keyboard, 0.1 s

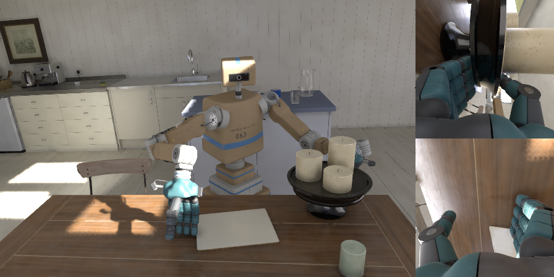R -157 665 916, -15 86 -50, 16 51 84, 140, tips 0 -84 180, 43 81 184, 14 81 184, -14 81 184, -43 81 184. L 483 620 1207, -77 6 -63, -4 -100 -5, 46, tips 0 35 178, 43 -36 184, 14 -36 184, -14 -36 184, -43 -36 184. Camera 736, -3 34 94, 100 7 0

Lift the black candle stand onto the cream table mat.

R> d14 w2 q1 L> x15
